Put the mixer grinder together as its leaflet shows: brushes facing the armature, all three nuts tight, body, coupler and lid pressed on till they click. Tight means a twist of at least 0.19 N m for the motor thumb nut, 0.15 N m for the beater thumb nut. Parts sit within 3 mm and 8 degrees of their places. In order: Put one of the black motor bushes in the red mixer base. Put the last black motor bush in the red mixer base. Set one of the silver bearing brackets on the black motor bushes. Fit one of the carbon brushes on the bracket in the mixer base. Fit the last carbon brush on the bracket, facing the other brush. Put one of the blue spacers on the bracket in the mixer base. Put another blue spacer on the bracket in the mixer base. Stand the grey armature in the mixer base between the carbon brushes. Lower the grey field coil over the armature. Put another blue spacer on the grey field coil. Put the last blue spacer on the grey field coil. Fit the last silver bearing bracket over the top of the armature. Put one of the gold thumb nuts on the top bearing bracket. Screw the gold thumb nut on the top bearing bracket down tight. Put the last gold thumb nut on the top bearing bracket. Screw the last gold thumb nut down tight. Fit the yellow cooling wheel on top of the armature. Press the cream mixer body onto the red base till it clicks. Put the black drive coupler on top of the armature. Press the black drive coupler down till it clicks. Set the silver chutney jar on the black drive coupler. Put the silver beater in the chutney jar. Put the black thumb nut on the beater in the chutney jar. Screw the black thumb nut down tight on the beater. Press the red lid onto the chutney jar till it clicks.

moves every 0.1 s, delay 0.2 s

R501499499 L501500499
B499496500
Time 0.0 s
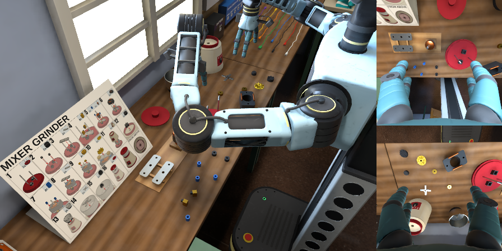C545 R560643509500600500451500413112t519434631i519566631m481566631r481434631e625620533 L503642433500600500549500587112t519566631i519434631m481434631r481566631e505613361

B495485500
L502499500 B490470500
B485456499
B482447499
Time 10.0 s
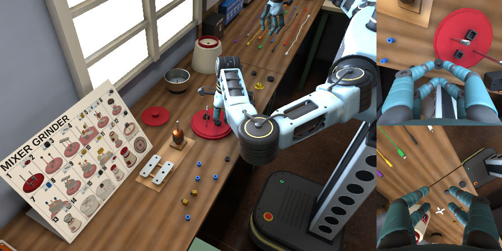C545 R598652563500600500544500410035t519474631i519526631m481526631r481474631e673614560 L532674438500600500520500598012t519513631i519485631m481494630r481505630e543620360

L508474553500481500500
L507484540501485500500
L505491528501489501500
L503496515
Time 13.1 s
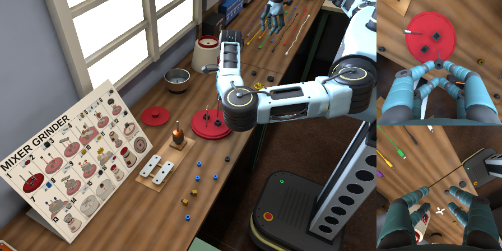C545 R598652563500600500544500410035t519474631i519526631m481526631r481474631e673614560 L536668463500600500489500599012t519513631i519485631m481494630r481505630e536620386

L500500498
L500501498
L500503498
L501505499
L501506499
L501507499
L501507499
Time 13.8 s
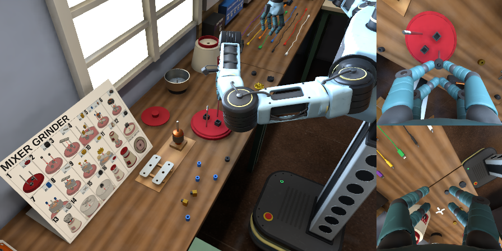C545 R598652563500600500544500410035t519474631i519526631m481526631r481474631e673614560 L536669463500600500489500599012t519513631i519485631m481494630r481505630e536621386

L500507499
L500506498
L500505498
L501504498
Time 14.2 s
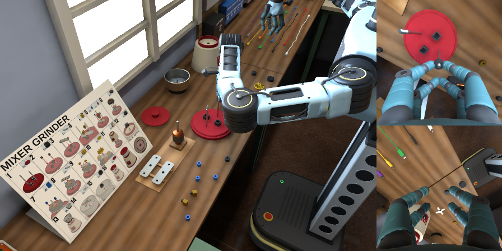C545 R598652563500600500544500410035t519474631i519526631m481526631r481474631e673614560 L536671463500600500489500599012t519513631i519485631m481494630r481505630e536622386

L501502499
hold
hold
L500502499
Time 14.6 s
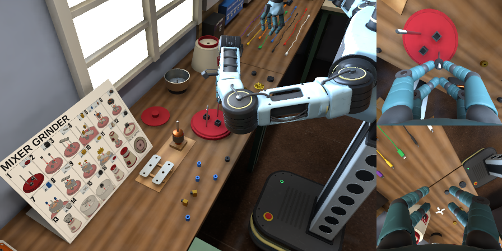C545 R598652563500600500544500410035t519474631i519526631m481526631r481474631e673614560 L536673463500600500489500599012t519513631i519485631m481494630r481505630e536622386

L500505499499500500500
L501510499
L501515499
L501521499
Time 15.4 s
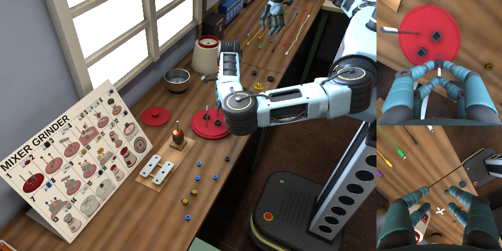C545 R598652563500600500544500410035t519474631i519526631m481526631r481474631e673614560 L536679463500600499489501599012t519513631i519485631m481494630r481505630e537625386

L500518498
L501512498
L501508498
hold
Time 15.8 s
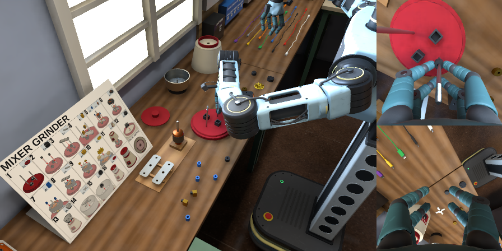C545 R598652563500600500544500410035t519474631i519526631m481526631r481474631e673614560 L536687463500600499489501599012t519513631i519485631m481494630r481505630e537628386

Lt500494498i500509497m500508496r500492496
Lt500498499i500503499m500503499r500497499
Lt500501500i500499500m500499500r500501500
Lt500503500i500497500m500497500r500503500
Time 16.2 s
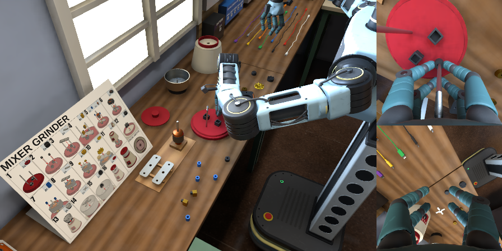C545 R598652563500600500544500410035t519474631i519526631m481526631r481474631e673614560 L536689463500600499490501599012t519513631i519485631m481494630r481505630e538629386

Lt500504500i500495500m500495500r500505500
Lt500508500i500491500m500488500r500513500
Li500495500m500488500
Lt500503500i500499500
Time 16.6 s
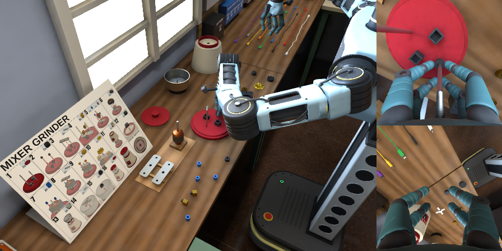C545 R598652563500600500544500410035t519474631i519526631m481526631r481474631e673614560 L536689462500600499489501599018t519517631i519483631m481491630r481508630e538629386

Lt500499500i500501500m500495500r500505500
hold
Lt500499500
hold
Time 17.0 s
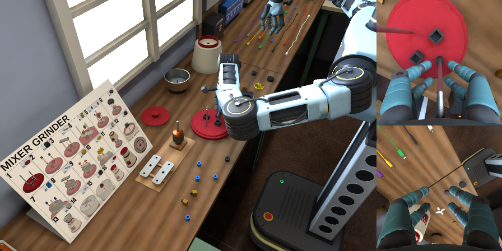C545 R598652563500600500544500410035t519474631i519526631m481526631r481474631e673614560 L536689462500600499489501599027t519522631i519479631m481480631r481520631e538629386

hold
L500496499501500500500
L500491499
L500481499
L500471499
L500459499
L501450499
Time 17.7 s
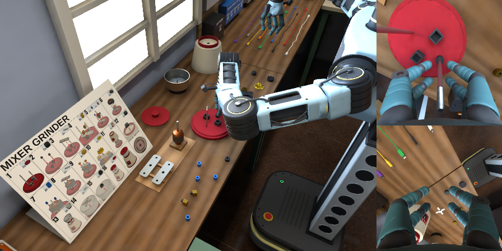C545 R598652563500600500544500410035t519474631i519526631m481526631r481474631e673614560 L536687462500600500489500599026t519521631i519479631m481479631r481521631e537628386

L501447496500502499500
L501450491500505499500t500501500i500499500m500499500r500501500
L502461482500509500500
L502472474500514500500
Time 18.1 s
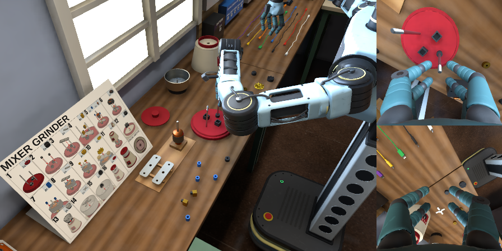C545 R598652563500600500544500410035t519474631i519526631m481526631r481474631e673614560 L536673462500600500490500599026t519521631i519479631m481479631r481521631e536623385

L503487465500519500500
L503500459500523499500
L504512455499525499500
L504520454499526500500
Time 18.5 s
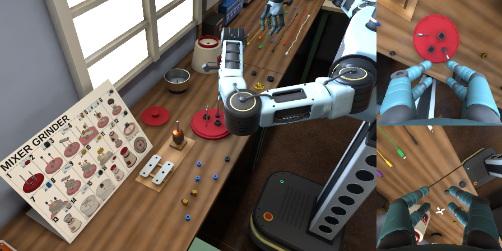C545 R598652563500600500544500410035t519474631i519526631m481526631r481474631e673614560 L537662456500600501502499600028t519522631i519478631m481478631r481522631e536618379

L503525454499526500500
L503527454500526500500
L503528454500526499500
L503529454500526500500
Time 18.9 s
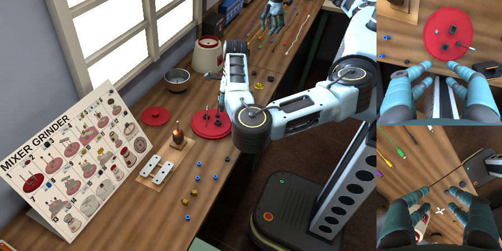C545 R598652563500600500544500410035t519474631i519526631m481526631r481474631e673614560 L537667442500600501530499595028t519522631i519478631m481478631r481522631e540619365

L503529454499526500500
L503529454499526500500
L502528454499526500500
L502528455500525500500
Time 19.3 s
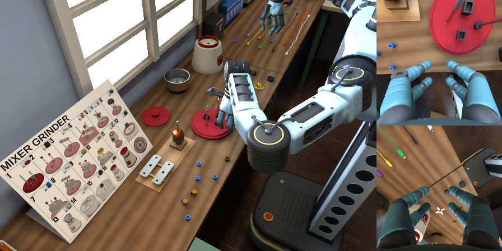C545 R598652563500600500544500410035t519474631i519526631m481526631r481474631e673614560 L538677428500600501556499583028t519522631i519478631m481478631r481522631e548619351

L502526459500524500500
L502523464500521500500
L502517472500516500500
L501512480500511500500
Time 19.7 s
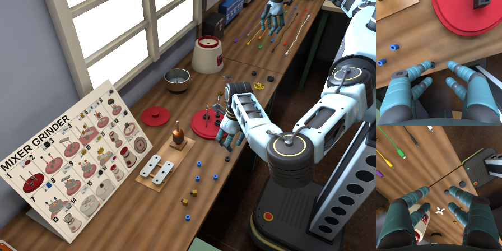C545 R598652563500600500544500410035t519474631i519526631m481526631r481474631e673614560 L539686413500600501577499564028t519522631i519478631m481478631r481522631e556616340

L501507489500507500500
hold
hold
hold
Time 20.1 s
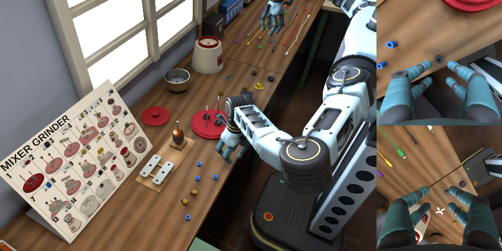C545 R598652563500600500544500410035t519474631i519526631m481526631r481474631e673614560 L539691406501600501585499552028t519522631i519478631m481478631r481522631e561614336

hold
L501499499
hold
L501502499
L501505499500500501500
L501510499
L501514499
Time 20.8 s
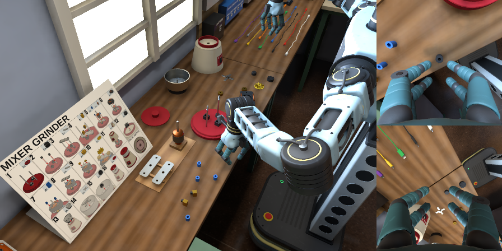C545 R598652563500600500544500410035t519474631i519526631m481526631r481474631e673614560 L539691406500600500586499551028t519522631i519478631m481478631r481522631e561613336

L501516500
L501516500
L501513500
L501509499
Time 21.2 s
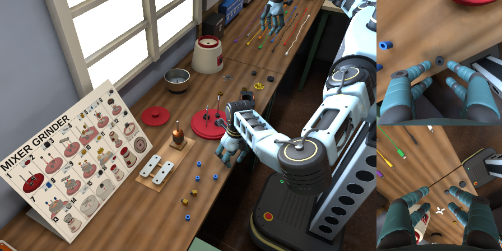C545 R598652563500600500544500410035t519474631i519526631m481526631r481474631e673614560 L539695406500600500586500551028t519522631i519478631m481478631r481522631e561615336

hold
hold
hold
Lt500495500i500505500m500504500r500496500
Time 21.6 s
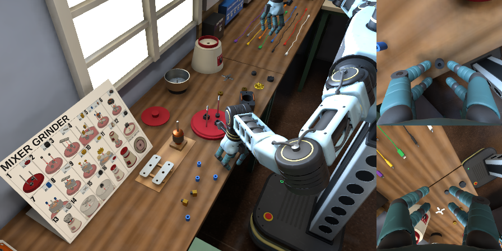C545 R598652563500600500544500410035t519474631i519526631m481526631r481474631e673614560 L539699406500600500586500551028t519522631i519478631m481478631r481522631e560616337

hold
Lt500495500r500496500
Lt500495500i500505500m500504500r500496500
Lt500495500i500505500m500504500r500496500
Lt500495500r500496500
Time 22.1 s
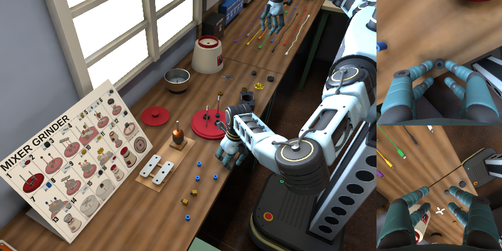C545 R598652563500600500544500410035t519474631i519526631m481526631r481474631e673614560 L539699406500600500586500551019t519517631i519482631m481482631r481518631e560616337

Lt500500499i500499500m500504500r500496500
Lt500501500m500504501r500496501
Lr500496501
Li500501500m500504500r500496500
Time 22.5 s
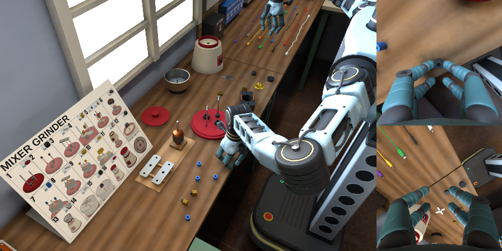C545 R598652563500600500544500410035t519474631i519526631m481526631r481474631e673614560 L539698406500600500586500551014t519514631i519484632m481485631r481514631e560616337

Lm500505500r500494500
Lm500506500r500494500
Lm500505500r500495500
Lt500497499i500503499m500502499r500498499
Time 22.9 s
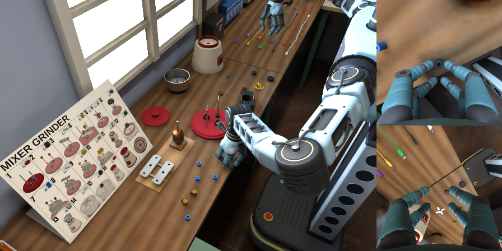C545 R598652563500600500544500410035t519474631i519526631m481526631r481474631e673614560 L539698406500600500586500551016t519515631i519483631m481490631r481510631e560616337

Lt500493498i500509497m500506497r500493497
Lt500490497i500514495m500511494r500489494
Lt500491496i500515494m500513493r500487493
Lm500512494
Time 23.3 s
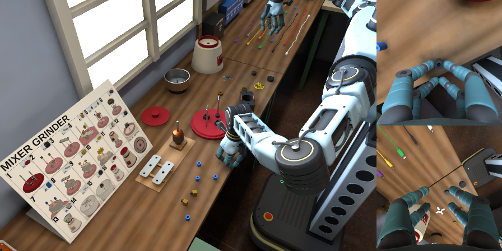C545 R598652563500600500544500410035t519474631i519526631m481526631r481474631e673614560 L539698406500600500586500551013t519514631i519484631m481493631r481506631e560616337

Lr500488494
Lt500492497
hold
hold
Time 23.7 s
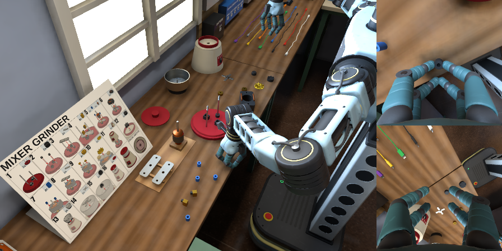C545 R598652563500600500544500410035t519474631i519526631m481526631r481474631e673614560 L539698406500600500586500551011t519513630i519485631m481494630r481505630e560616337

hold
hold
L501500500
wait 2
L501497500
L501494500
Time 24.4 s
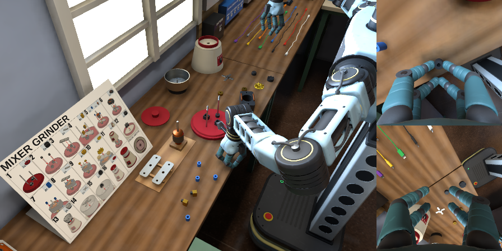C545 R598652563500600500544500410035t519474631i519526631m481526631r481474631e673614560 L539699406500600500586500551011t519513630i519485631m481494630r481505630e560616337

L499486502500501500500
L497478506500503500500
L493468514499507500500
L488460522499512500500
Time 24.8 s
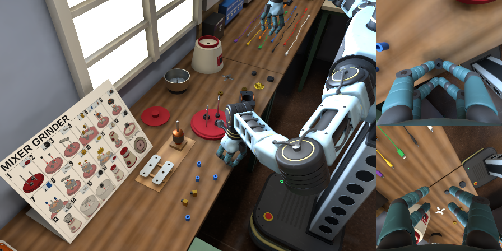C545 R598652563500600500544500410035t519474631i519526631m481526631r481474631e673614560 L539696406500600500586500550011t519513630i519485631m481494630r481505630e560615337

L483455532499518500500
L478454540500522500500e470503532
L476454545500525499500
L474454548500526500500
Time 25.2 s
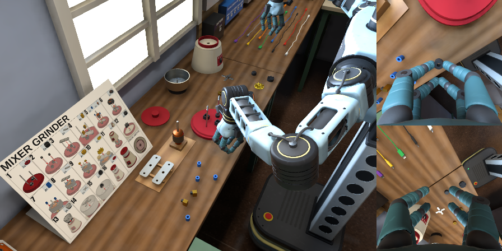C545 R598652563500600500544500410035t519474631i519526631m481526631r481474631e673614560 L535684413500600500592500538011t519513630i519485631m481494630r481505630e557616340

L474456549500526500500
L475459549500526500500
L477466545500524500500
L480474540500521500500
